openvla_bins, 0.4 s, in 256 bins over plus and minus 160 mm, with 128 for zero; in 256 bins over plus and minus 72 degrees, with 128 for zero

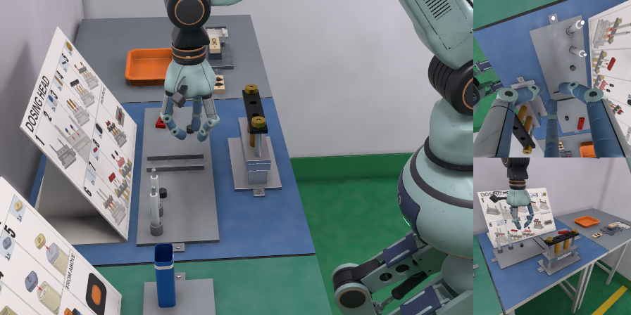R -83 -52 1208, 0 82 57, -77 -36 53, 26, tips 0 -22 147, 18 11 147, -18 10 147. Camera 811, 1 -83 -56

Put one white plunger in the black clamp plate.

90 149 116 128 87 100 48 128 128 128 128 128 128 128 128 128
